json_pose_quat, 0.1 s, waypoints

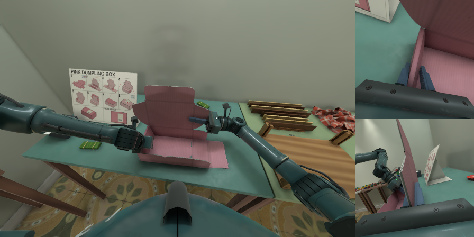R 516 -65 144, 11 99 11, 99 -10 -7, 2. L 456 151 36, 53 -5 -85, -9 -100 0, 26. Base. Head 0 42. Camera 112 0 509, 74 0 -67, 0 -100 0
{"right": {"position": [0.516, -0.065, 0.144], "rotation": [0.516, -0.512, -0.427, -0.538], "gripper": 0.002}, "left": {"position": [0.456, 0.151, 0.036], "rotation": [0.012, 0.961, -0.042, 0.275], "gripper": 0.026}, "base": [0.000, 0.000, 0.000], "head": [-0.001, 0.734]}

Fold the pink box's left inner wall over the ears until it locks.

{"right": {"position": [0.513, -0.061, 0.141], "rotation": [0.527, -0.509, -0.426, -0.531], "gripper": 0.000}, "left": {"position": [0.458, 0.154, 0.036], "rotation": [0.009, 0.960, -0.040, 0.275], "gripper": 0.012}, "head": [-0.004, 0.734]}
